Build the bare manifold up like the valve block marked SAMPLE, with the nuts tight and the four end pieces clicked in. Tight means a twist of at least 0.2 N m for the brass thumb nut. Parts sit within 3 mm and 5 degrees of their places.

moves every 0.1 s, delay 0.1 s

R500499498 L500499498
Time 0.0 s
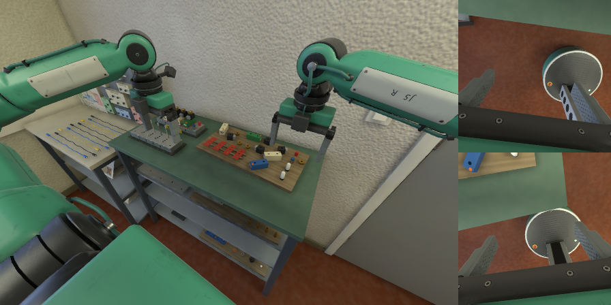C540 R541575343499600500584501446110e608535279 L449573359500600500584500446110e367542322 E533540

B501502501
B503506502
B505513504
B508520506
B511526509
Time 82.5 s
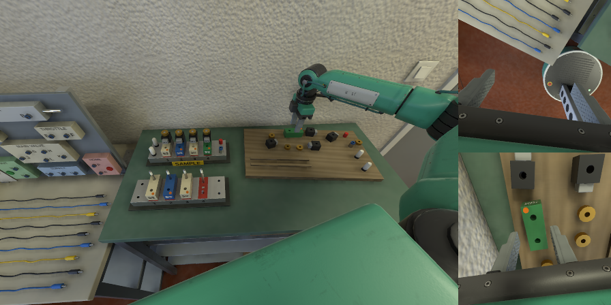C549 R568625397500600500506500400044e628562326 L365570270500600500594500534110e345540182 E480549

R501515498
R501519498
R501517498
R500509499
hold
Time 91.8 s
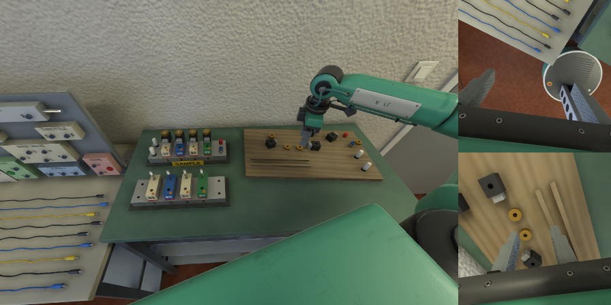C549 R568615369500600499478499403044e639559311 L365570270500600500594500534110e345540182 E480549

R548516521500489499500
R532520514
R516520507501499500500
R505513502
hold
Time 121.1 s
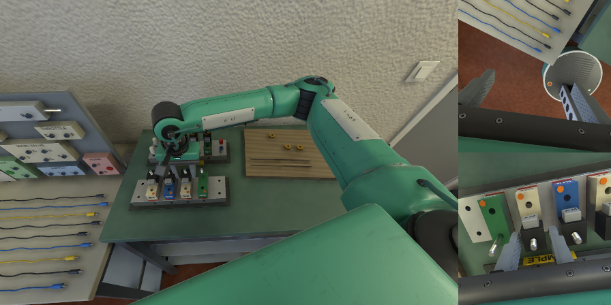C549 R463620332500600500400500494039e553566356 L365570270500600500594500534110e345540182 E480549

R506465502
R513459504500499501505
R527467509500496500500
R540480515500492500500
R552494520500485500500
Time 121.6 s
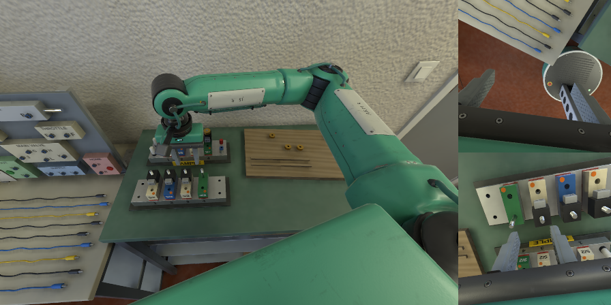C549 R467605333499600500400499492044e560558357 L365570270500600500594500534110e346540182 E480549

R559504523500478500500
R561508523500474499500
R561508523500472499500e563503480
R561509523499472499500
R562509523500472499500
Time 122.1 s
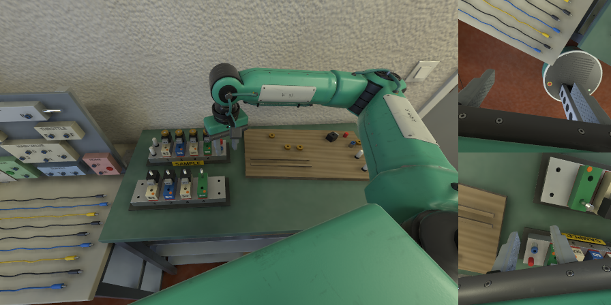C549 R495604345499600500409499457044e592559350 L365570270500600500594500534110e345541182 E480549

R562510523500472499500
R562508524500472500500
R561508524500472500500
R561508524500472500500
R561509523500472499500
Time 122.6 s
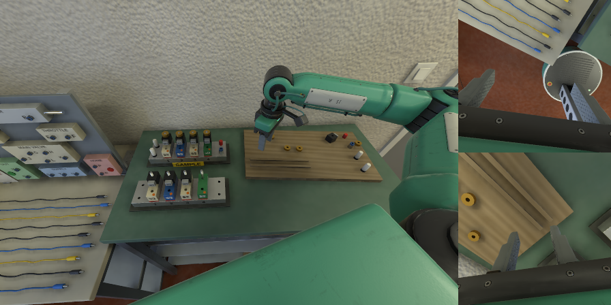C549 R532611360499600499447499415044e621562332 L365572270500600500594500534110e344542182 E480549

R561509523500472499500
R560508524499472500500
R560508524499472500500
R561508523500472500500
R561509523500472500500
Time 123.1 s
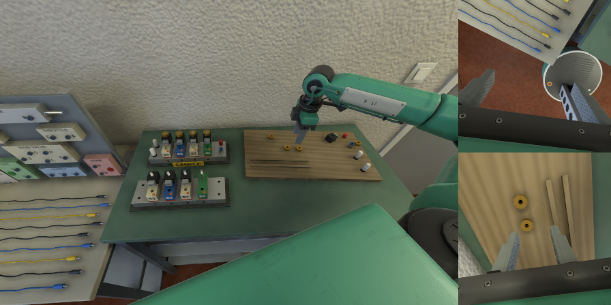C549 R565616373500600499496499400044e637561315 L365572270500600500594500534110e344542182 E480549

R560508524500472500500
R559508524500474500500
R557510522501481500500
R551511520501488500500
R538513514
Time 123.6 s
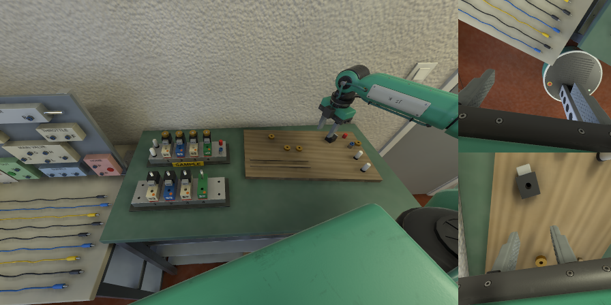C549 R597622386500600499542499409044e643560305 L365572270500600500594500534110e344542182 E480549

R523513509
R510509504
hold
hold
hold
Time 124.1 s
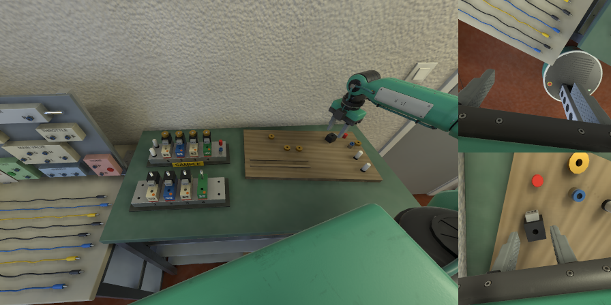C549 R609627391500600500546500411044e643561305 L365572270500600500594500534110e344542182 E480549

hold
hold
R499499499
R498498499
hold
hold
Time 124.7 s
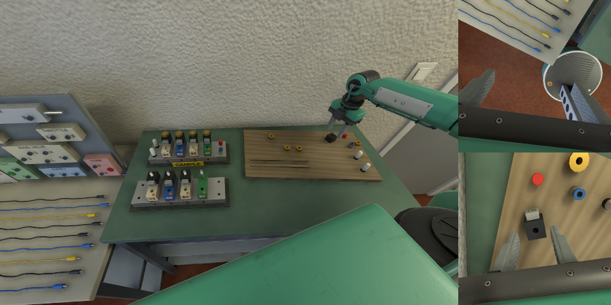C549 R609627391500600500546500411044e643561305 L365572270500600500594500534110e344542182 E480549

hold
R500508498
R500516498500501500500
R500518498500502500500
R500515499
R500508499
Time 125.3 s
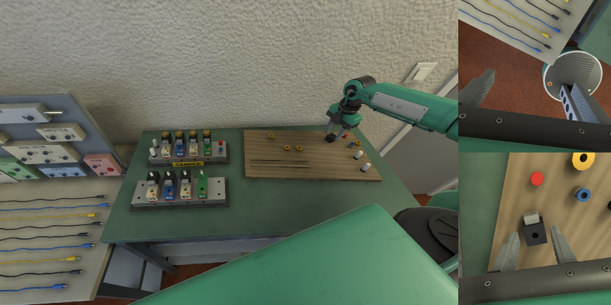C549 R609633390500600500544500410044e643562305 L365572270500600500594500534110e344542182 E480549

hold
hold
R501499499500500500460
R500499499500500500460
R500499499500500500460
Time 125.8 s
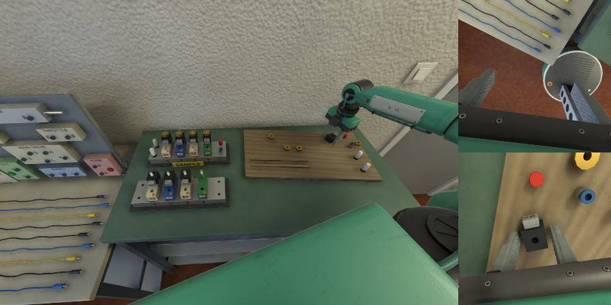C549 R609635390500600500544500410040e643562305 L365572270500600500594500534110e344542182 E480549

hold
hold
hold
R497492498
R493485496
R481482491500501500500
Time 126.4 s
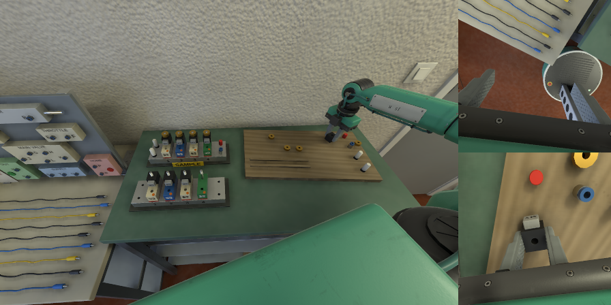C549 R608634390500600500544500410029e643562305 L365572270500600500594500534110e344542182 E480549

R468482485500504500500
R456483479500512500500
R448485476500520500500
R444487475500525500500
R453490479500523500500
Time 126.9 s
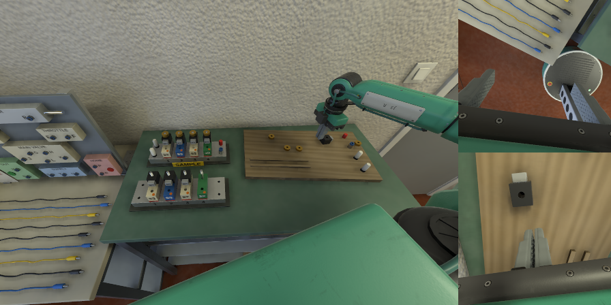C549 R586625381500600500524500403000e643561306 L365572270500600500594500534110e344542182 E480549

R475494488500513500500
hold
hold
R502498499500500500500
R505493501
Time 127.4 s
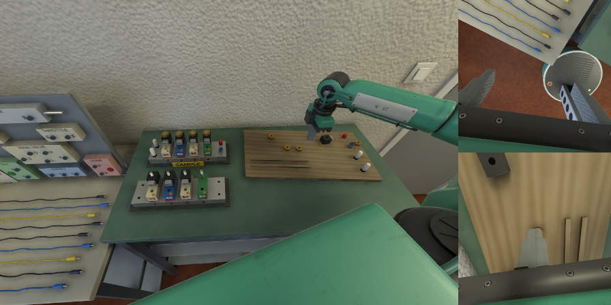C549 R577623377500600500507500400000e641562309 L365572270500600500594500534110e344542182 E480549

R512489504500499500540
R525493510500495500540
R538499515500491501540
R544505517500488501523
R543510517500488500500
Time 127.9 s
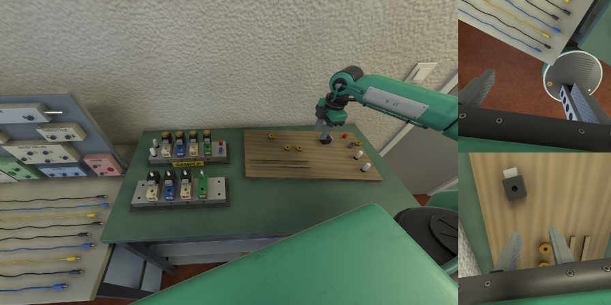C549 R590620382500600500516500401044e643561306 L365572270500600500594500534110e344542182 E480549

R533514513500493500500
R520514508
R509508503
hold
R500499499
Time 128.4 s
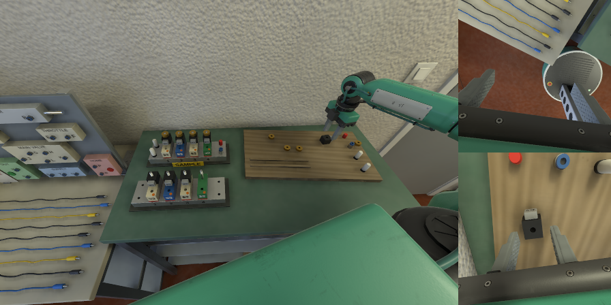C549 R602626387500600499525500403044e643561304 L365572270500600500594500534110e344542182 E480549

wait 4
R501499498
hold
hold
hold
R499508501500502500500
R498516502501504500500
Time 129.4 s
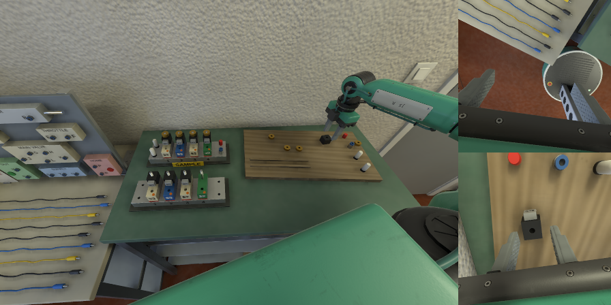C549 R602627387500600500524500403044e644561304 L365572270500600500594500534110e344542182 E480549

R498519502
R499517500500502500500
R500510499
hold
hold
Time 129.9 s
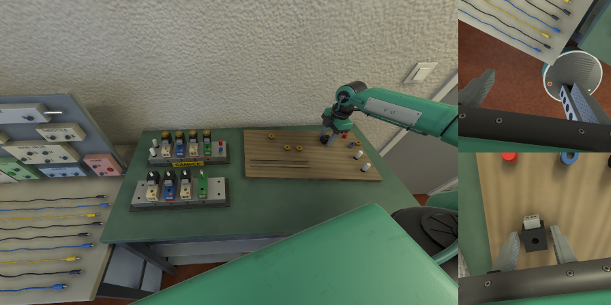C549 R602635388500600500520500402044e643563305 L365572270500600500594500534110e344542182 E480549

R500498499500500500460
R500499499500500500460
R500499499500500500460
R500499499500500500490
R500499499500500500490
R500499499501500500490
hold
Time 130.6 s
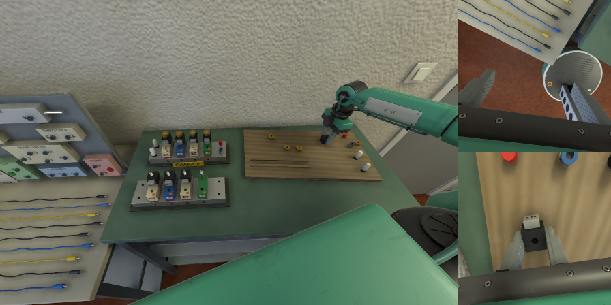C549 R602635388500600500520500402029e643563306 L365572270500600500594500534110e344542182 E480549

R500499499500500500500
hold
hold
hold
R497492498
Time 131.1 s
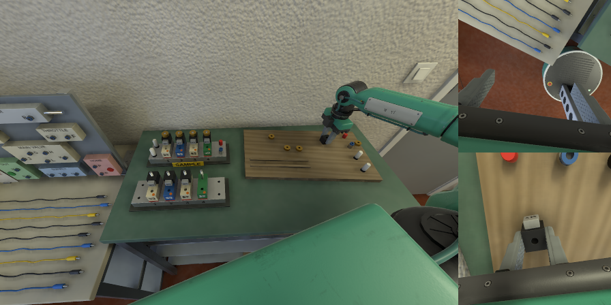C549 R602635388500600500520500402029e643563305 L365572270500600500594500534110e344542182 E480549

R492485496
R479481489500502500500
R465481483500505500500
R453482478500512500500
R446483476500520500500
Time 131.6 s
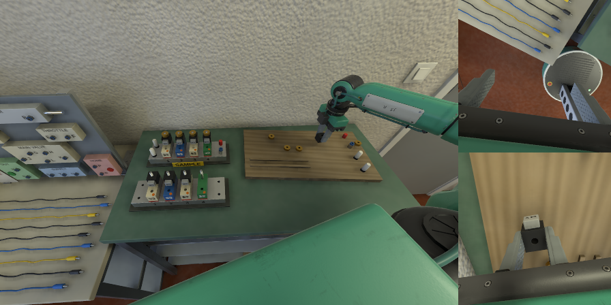C549 R593628384500600500517500401029e643562305 L365572270500600500594500534110e344542182 E480549

R443486474500525500500e490502517
R442487474500528500500
R442487473500529500500
R442488473500529500500
R442488474501528500500
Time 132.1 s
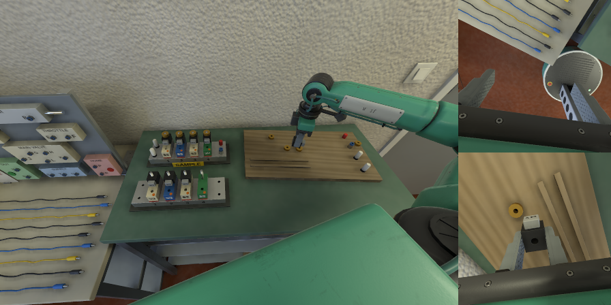C549 R559620369500600500466500406029e637564315 L365572270500600500594500534110e344542182 E480549

R443489474500528500500e470507534
R443489474500529501500e465507535
R442488474500529501500e461506536
R442488473500529500500
R442488474500529500500
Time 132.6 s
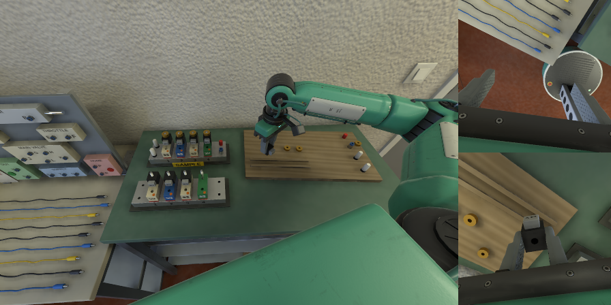C549 R531615356500600500427500432029e620569332 L365572270500600500594500534110e344542182 E480549

R443488474500529501500
R443488474500528501500
R443489474500527501500e439501527
R443490474500524500500e437495524
R446492475500516500500e442484520
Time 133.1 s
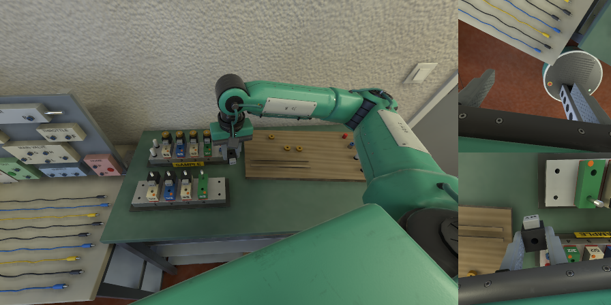C549 R496609341500600499402500482029e591571350 L365572270500600500594500534110e345542182 E480549

R453495478500508501500e448485513
R466499484
R478503489500501501500
R491503494
hold
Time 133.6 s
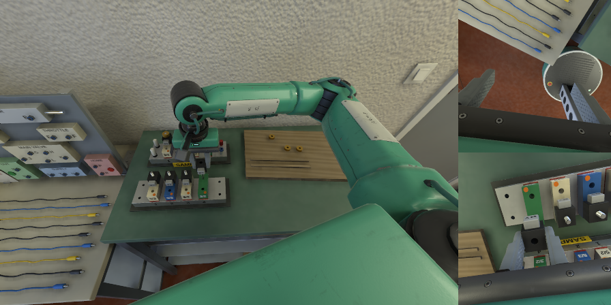C549 R476608332500600499400500494029e566567356 L365572270500600500594500534110e345542182 E480549

hold
hold
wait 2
R502500500
hold
R502499500
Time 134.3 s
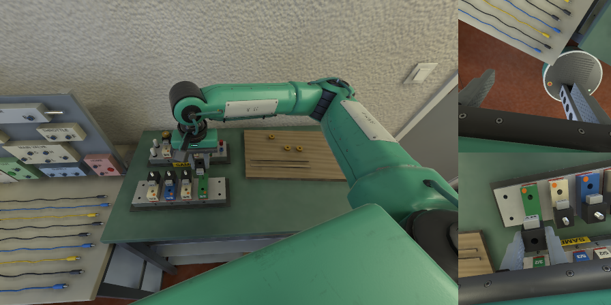C549 R476608332500600499400500494029e565567356 L365572270500600500594500534110e345542182 E480549

hold
hold
hold
R501503499
R501506498
R501508498
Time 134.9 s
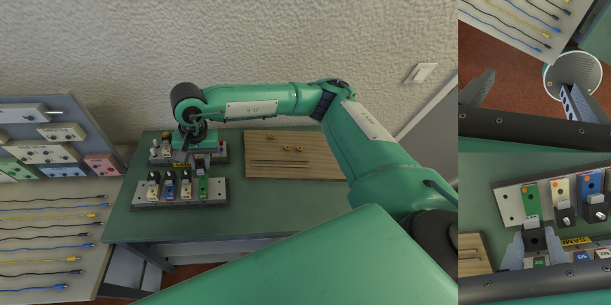C549 R476609332500600499400500494029e566567356 L365572270500600500594500534110e345542182 E480549

R501507499
R502504499
hold
hold
hold
R500509500500499501500
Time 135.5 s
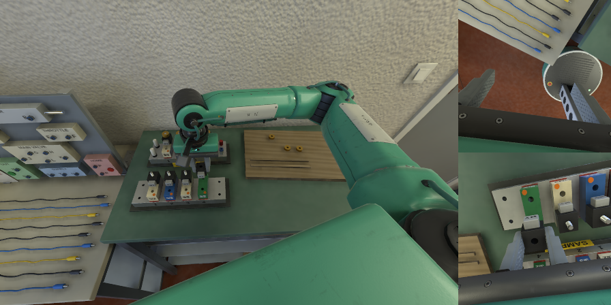C549 R476612332500600499400500494029e566569356 L365572270500600500594500534110e345542182 E480549

R500519499
R501522499
R501521499
R501511499
R501503499500500500510
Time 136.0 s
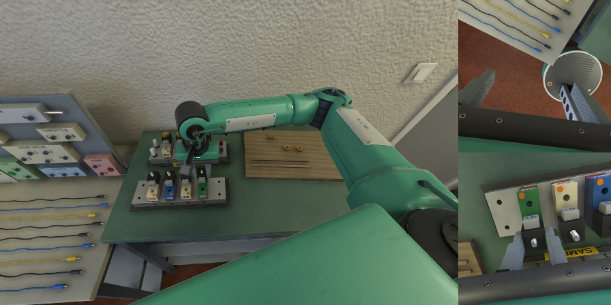C549 R476621332499600499400499493029e566574355 L365572270500600500594500534110e345542182 E480549

hold
hold
hold
hold
hold
R501490500
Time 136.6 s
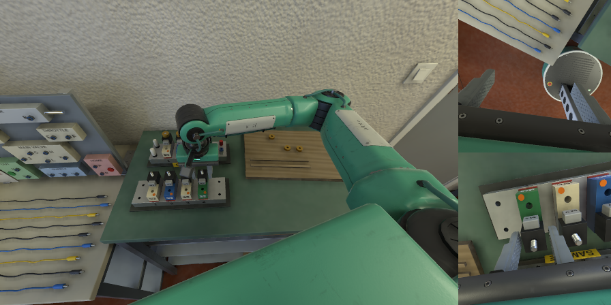C549 R476622332499600499400499493039e566574355 L365572270500600500594500534110e345542182 E480549

R502478500
R505467502
R509462506500499500500
R518468514500496500500
R527480523500492500500
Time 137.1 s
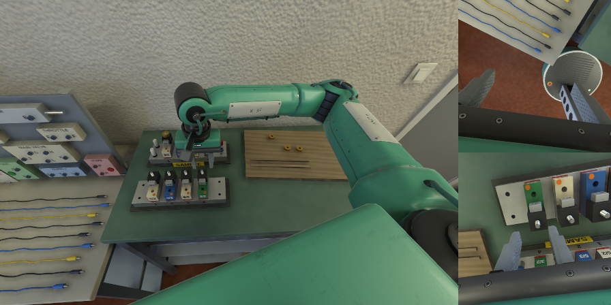C549 R478607334499600499400499491039e568568356 L365572270500600500594500534110e345542182 E480549

R537496531500486500500
R544507537500480500500
R547513540500477499500
R547514540500476499500
R546514540500476500500
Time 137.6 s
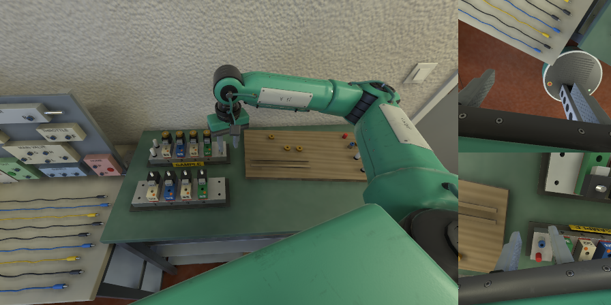C549 R499609353500600499408499460039e589567351 L365572270500600500594500534110e345542182 E480549

R546513540500476500500
R547514540501476500500
R547514540501476500500e529497483
R546514540500476500500
R546513540500477500500
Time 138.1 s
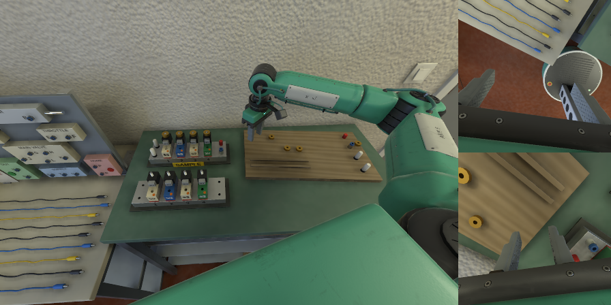C549 R524617375500600499435499424039e609568341 L365572270500600500594500534110e344542182 E480549

R543514537501482500500
R538515533501487500500
R527516524500493500500
R517515514
R508508506
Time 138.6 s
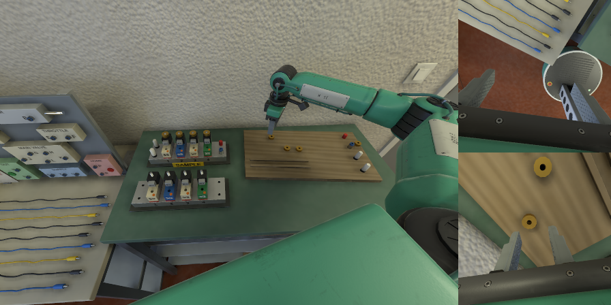C549 R543625393500600499456499410039e617569335 L365572270500600500594500534110e344542182 E480549

R503502501
hold
hold
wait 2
R499499499
hold
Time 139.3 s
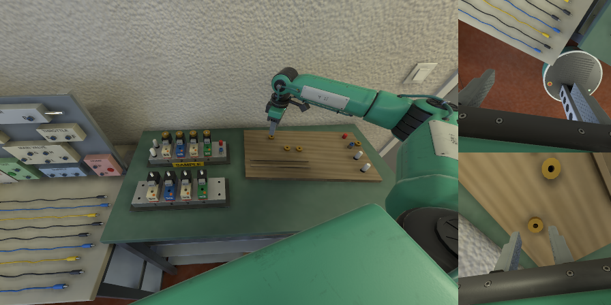C549 R545627394500600499455499411039e617569335 L365572270500600500594500534110e344542182 E480549

hold
R500499499
hold
hold
R501504499e499507501
R501511498
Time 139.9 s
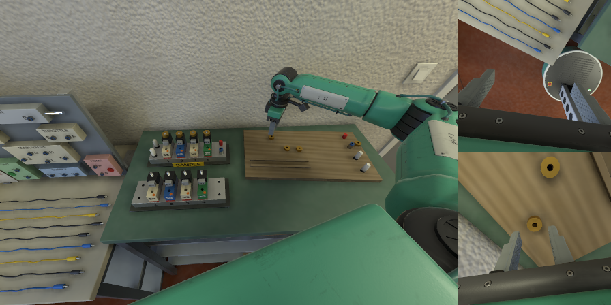C549 R544627394500600500455499410039e617569335 L365572270500600500594500534110e344542182 E480549

R501517498
R500518499501500500500
R500517499
R500511499
R500505500
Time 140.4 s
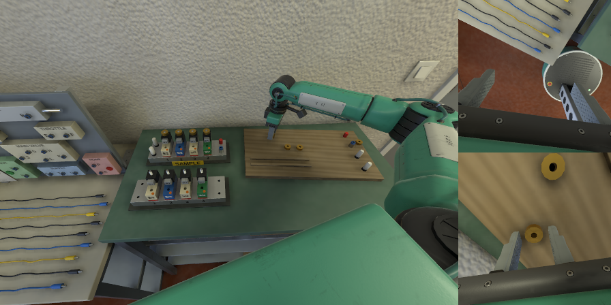C549 R544633393500600500455500410039e617571335 L365570270500600500594500534110e345540182 E480549

R501501499
hold
R501499499
R500499500500500500461
hold
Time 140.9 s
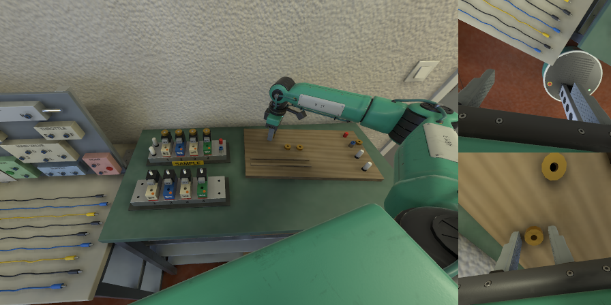C549 R545635393500600500455500410039e617572335 L365570270500600500594500534110e345540182 E480549

hold
hold
hold
R501499499
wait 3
R500489499
R499477498
R493463494
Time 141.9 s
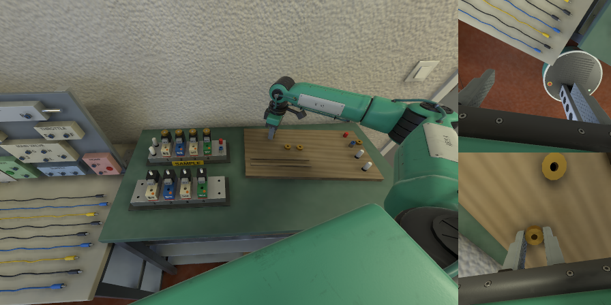C549 R544634393500600500455500410025e617571335 L365570270500600500594500534110e345540182 E480549

R485454490500499500500
R471454482500493500500
R460461476500485500500
R453473471500475500500
R450482470500468500500e471494519
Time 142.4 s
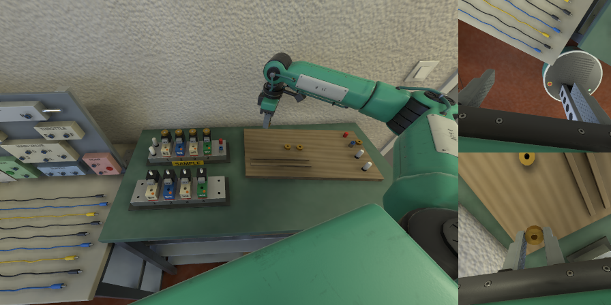C549 R532612386500600500466500406024e612566339 L365570270500600500594500534110e345540182 E480549

R449490469499464500500e466497520
R449494469499463500500e465499519
R449497469500464500500
R449498469500464501500
R449498468500464501500
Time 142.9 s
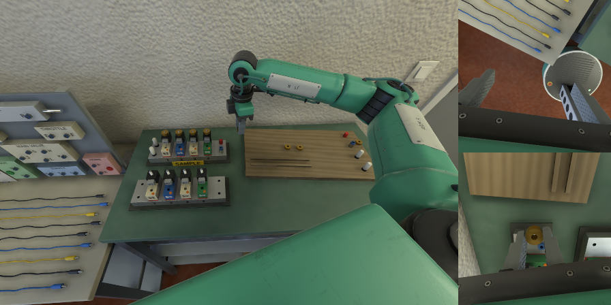C549 R505607370500600500530500405023e595564349 L365570270500600500594500534110e345540182 E480549

R450497469500464500500
R449497469500464500500
R449497469499464501500
R449497469499464501500
R450497469500464501500
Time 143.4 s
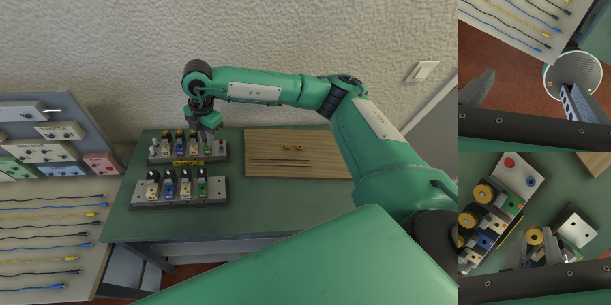C549 R476606353500600500584500445023e569565356 L365570270500600500594500534110e345540182 E480549

R449498468500464501500
R449499468500467500500
R451500470500477500500
R455502472500488501500
R466505478500495501500
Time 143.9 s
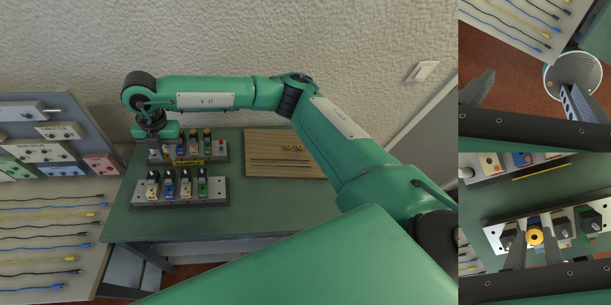C549 R448606336500600500600500502023e539564355 L365570270500600500594500534110e345540182 E480549

R479507486
R491504493
hold
R501499500
hold
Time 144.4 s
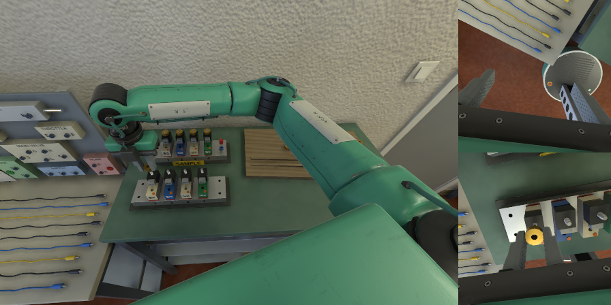C549 R437608330500600500600500506023e528565352 L366570270500600500594500534110e346540182 E480549

hold
R502502499
R502506499
R502508499
R502507499
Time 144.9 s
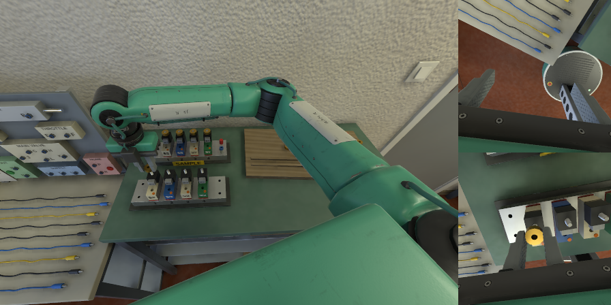C549 R437610330500600500600500506023e528565352 L366570270500600500594500534110e345540182 E480549

R502504499
hold
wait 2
R501499500
R501500500
R501503499
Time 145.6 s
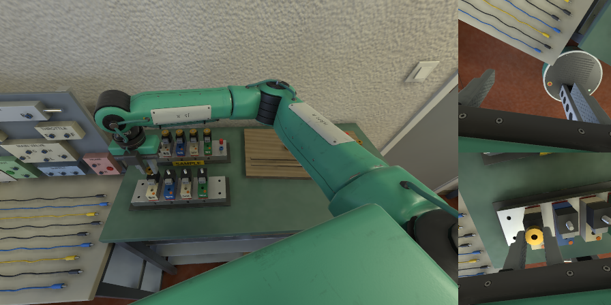C549 R438612330500600500600500506023e528567352 L366570270500600500594500534110e345540182 E480549

R501505499500504500500
R501504499500525500500
R501501500500547501500
R501501500500558500500
R501501500500560500500
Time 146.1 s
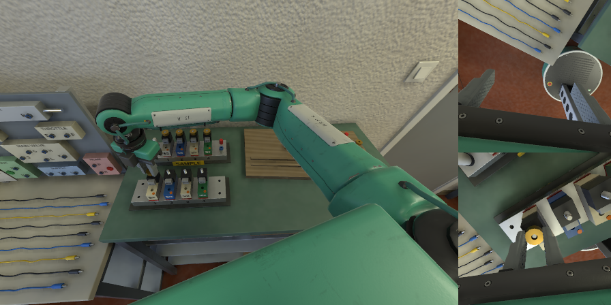C549 R437613330500600500592500461023e528568352 L366570270500600500594500534110e345540182 E480549

R502501500500560500500
R502501500500558500500
R502501499500544500500
R502501499500529500500
R502501499500522500500
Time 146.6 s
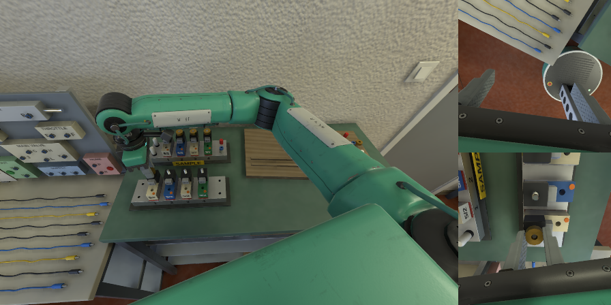C549 R437613330500600500522500402023e528570352 L366570270500600500594500534110e346540182 E480549

R502501499500520500500
R502501499500520500500
R502501499500523500500
R502501499500537500500
R502501499500552500500
